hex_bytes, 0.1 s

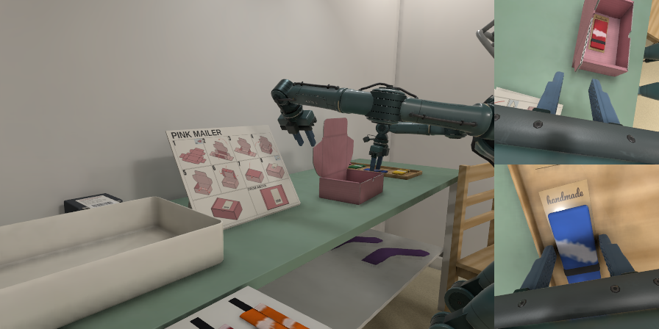R 636 308 1691, -10 99 10, 69 0 73, 60. L 200 119 1158, 43 77 47, 76 -3 -64, 36. Base. Camera 331, 0 17 99, 100 0 0

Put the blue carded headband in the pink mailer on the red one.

8008008008008008007DA800800800800800800ABB800800800
